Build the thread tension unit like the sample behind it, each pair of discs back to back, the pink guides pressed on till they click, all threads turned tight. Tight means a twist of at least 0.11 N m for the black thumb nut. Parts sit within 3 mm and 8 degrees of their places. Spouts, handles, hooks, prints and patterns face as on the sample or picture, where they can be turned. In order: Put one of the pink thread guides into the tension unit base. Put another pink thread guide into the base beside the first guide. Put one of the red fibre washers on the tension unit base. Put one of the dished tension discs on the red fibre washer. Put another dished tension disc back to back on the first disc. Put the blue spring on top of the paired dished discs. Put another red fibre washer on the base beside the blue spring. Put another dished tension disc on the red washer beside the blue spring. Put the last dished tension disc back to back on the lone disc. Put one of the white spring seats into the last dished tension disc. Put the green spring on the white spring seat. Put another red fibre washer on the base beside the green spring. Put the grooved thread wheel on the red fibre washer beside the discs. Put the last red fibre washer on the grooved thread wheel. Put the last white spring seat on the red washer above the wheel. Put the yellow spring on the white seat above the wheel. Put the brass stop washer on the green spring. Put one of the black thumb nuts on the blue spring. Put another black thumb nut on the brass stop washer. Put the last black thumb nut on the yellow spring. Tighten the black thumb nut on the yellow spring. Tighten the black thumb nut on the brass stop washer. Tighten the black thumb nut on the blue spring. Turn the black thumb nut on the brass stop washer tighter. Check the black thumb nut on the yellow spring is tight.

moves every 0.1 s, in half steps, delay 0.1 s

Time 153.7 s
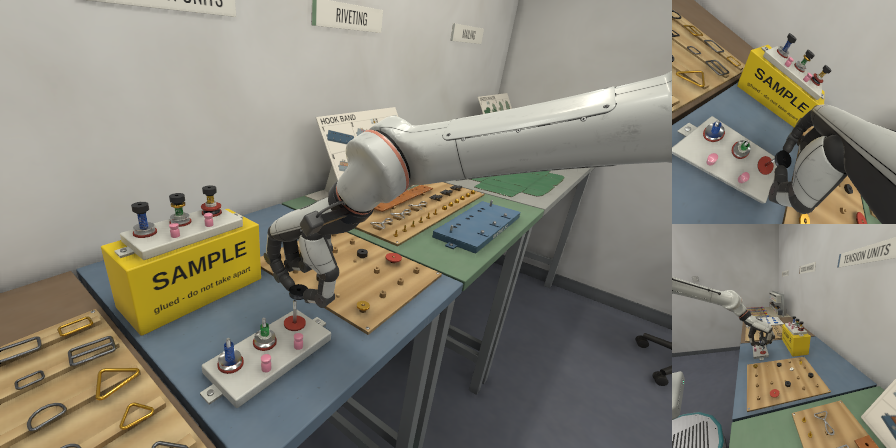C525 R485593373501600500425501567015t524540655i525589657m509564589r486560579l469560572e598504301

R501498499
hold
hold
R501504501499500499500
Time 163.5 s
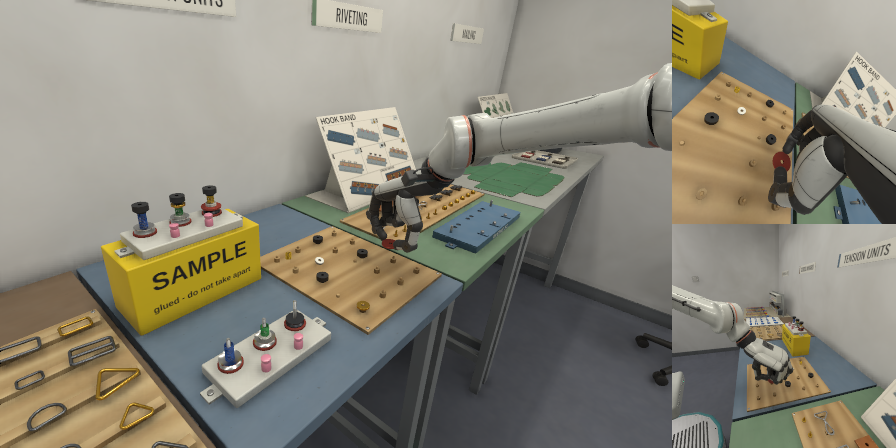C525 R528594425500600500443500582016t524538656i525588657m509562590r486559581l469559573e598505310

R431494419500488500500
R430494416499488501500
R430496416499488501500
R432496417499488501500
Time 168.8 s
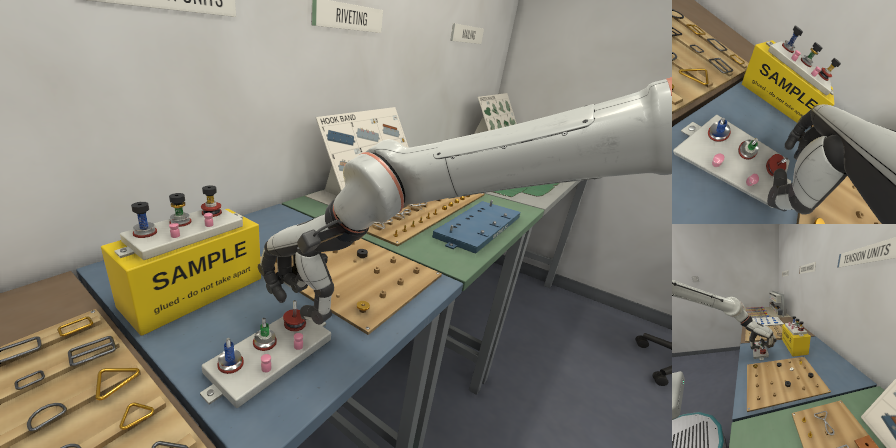C525 R484597373498600497425501566024t524535655i524598656m509561605r486557592l470556584e597505302

R504466520503488500500
R506476538506478500500r500500501
R508488548506470500500
R508496551506466500500
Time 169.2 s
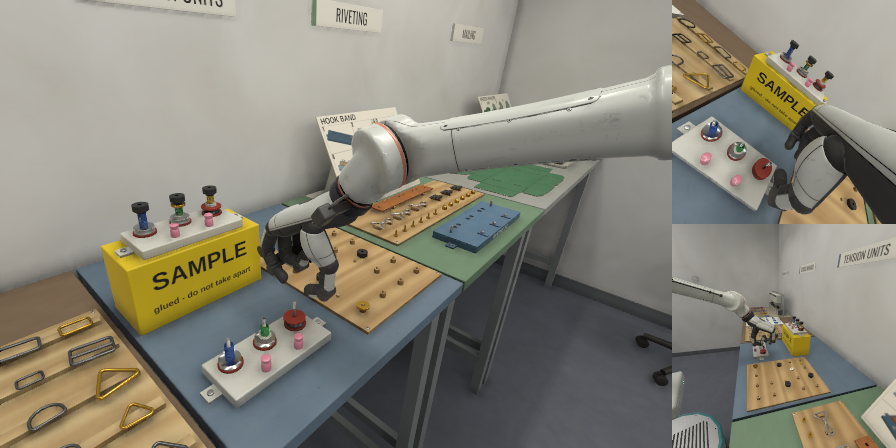C525 R485592380499600500416499554023t524535655i524598656m509561605r486557594l469556585e596505304

R508500551507466501500
R508500545510466501500
R508500542510466501500
R508500542509468502500
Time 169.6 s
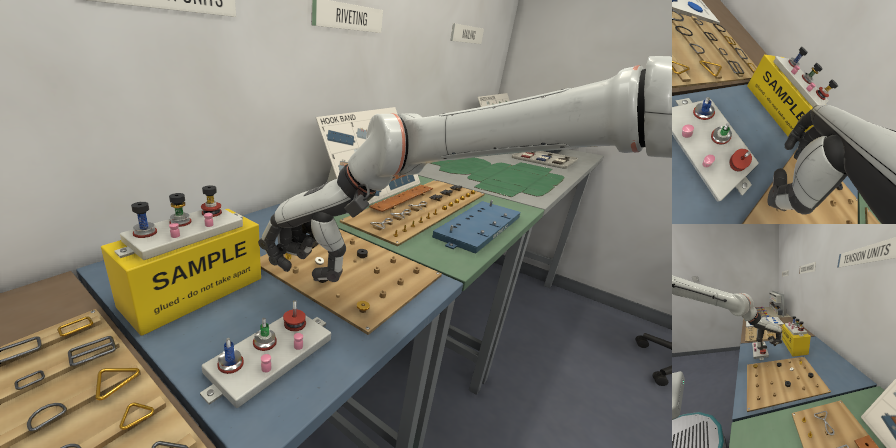C525 R486592391498600506405496530023t524535655i524598656m509561605r486557594l469556585e592506310

R508500542507466501500
R508500539508466500500
R506502538508468500500
R508502539507466501500
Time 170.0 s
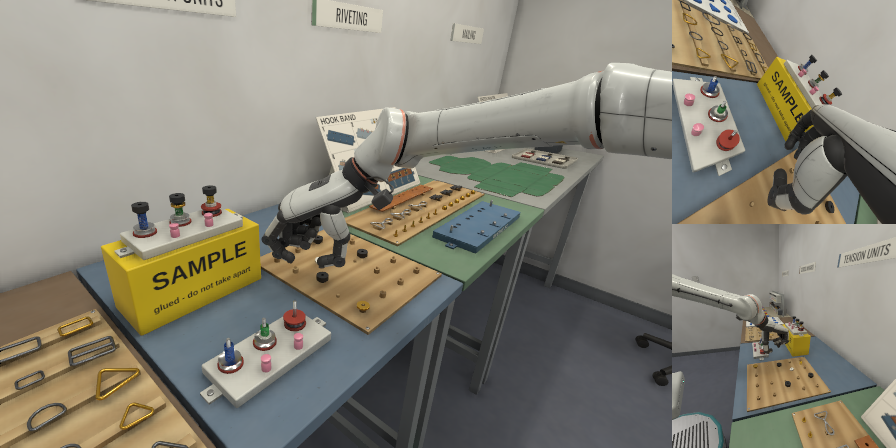C525 R487592400496599511400495505023t524535655i524598656m509561605r486557594l469556585e588509318

R508500539507466501500
R508500539507468501500
R508502539508466500500
R508502539508466500500
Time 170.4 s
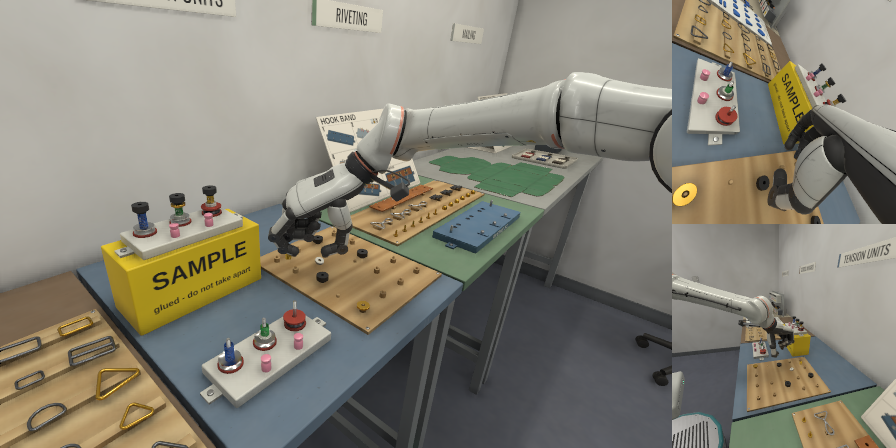C525 R488593409491598516403495478023t524535655i524598656m509561605r486557594l469556585e584513328

R509500541508468500500
R511500542507468501500
R509504543507468501500
R508508545508466500500
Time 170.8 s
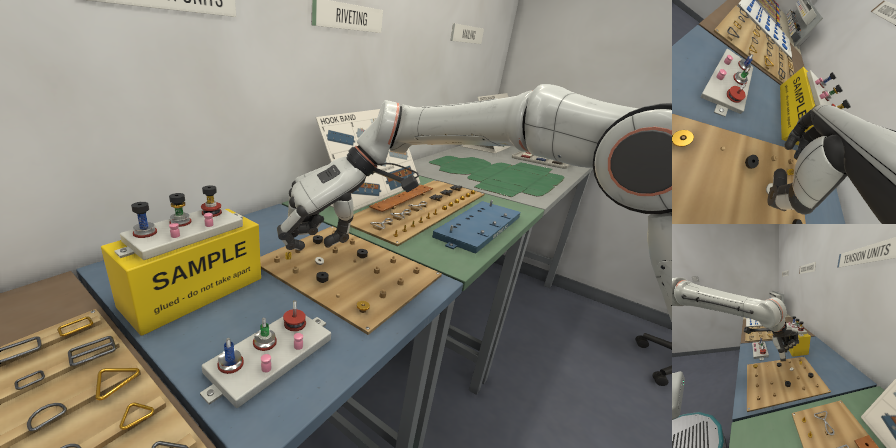C525 R490593419486597519411496454023t524535655i524598656m509561605r486557594l469556585e580520339

R508514545507468498500
R508522542506470500500
R506526529506476500500
R505524515504486498500
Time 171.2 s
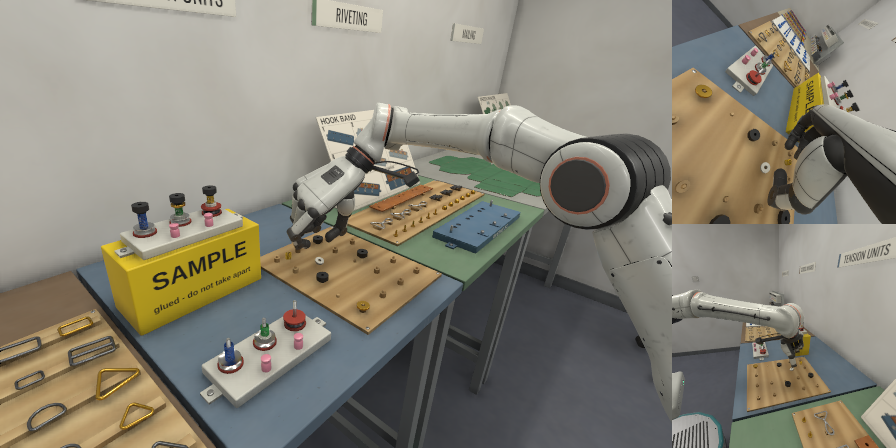C525 R491598428482596520424499435023t524535655i524598656m509561605r486557594l469556585e576530350

R502512504503494500500
hold
hold
hold
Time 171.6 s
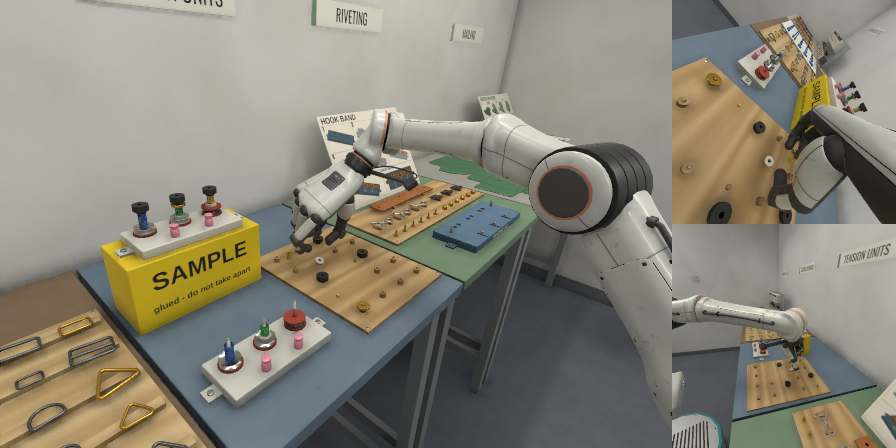C525 R491600429481596521426500433023t524535655i524598656m509561605r486557594l469556585e575532352

hold
hold
R501498496
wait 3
R504510496500506500500t501505499i501495500
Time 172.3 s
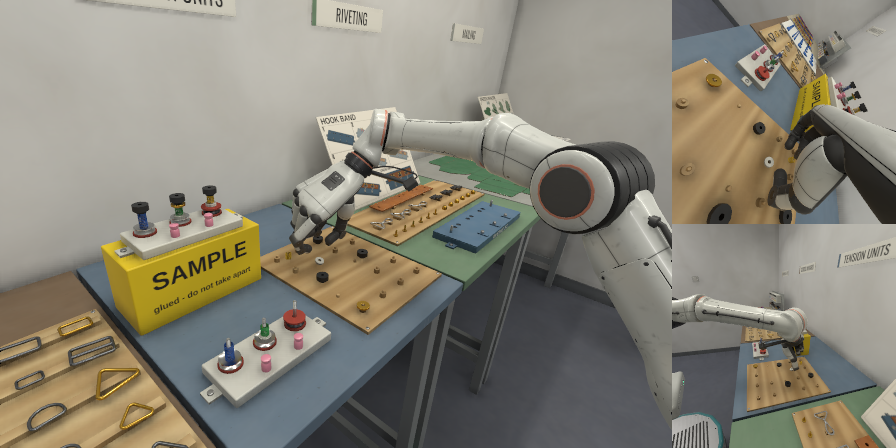C525 R491600428481596521426500433023t524535655i524598656m509561605r486557594l469556585e575531351

R507522493500512500500
R505526494499510501500t501505500
R503524497t500501500i500499500r500500499
R501522499501502501500t500502499i500498499m500500496r500500496l501501496
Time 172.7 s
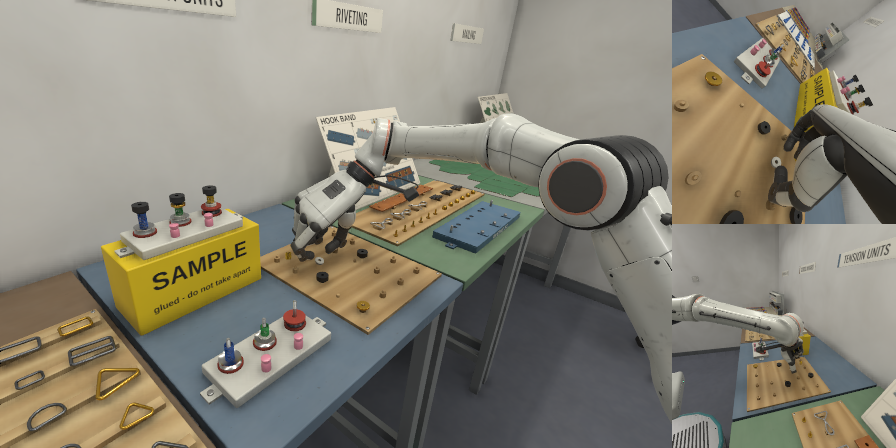C525 R491605428482596521422499438016t524540655i525593656m509561605r486557594l469556585e576529349

R501518499t500501500i500499500m500501500r499500500l501500500
Rt500499500i500498500r500500501l501500500
R501500499t500500501i500500501l500499502
hold
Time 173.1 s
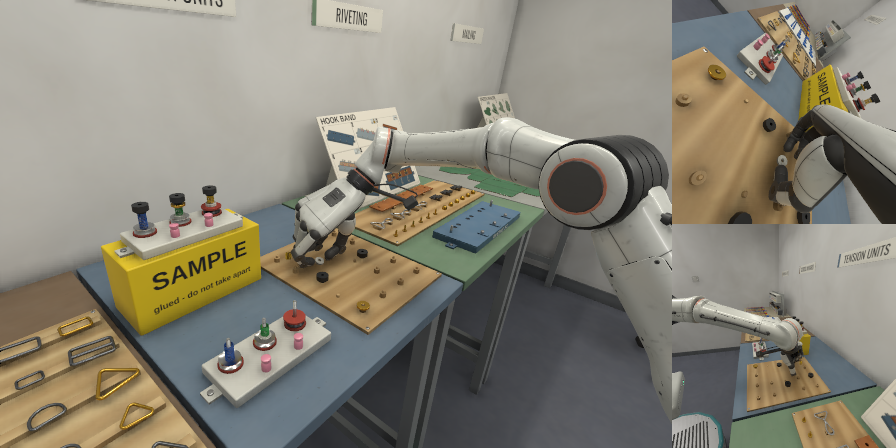C525 R491608428482596522421500438015t524541655i525592657m509562605r486557593l470555584e576529349

hold
Rt500503500i500497500
Rt500505500i500495500
Ri500495500
Rt500503500i501495500
Rt500502500i501495500
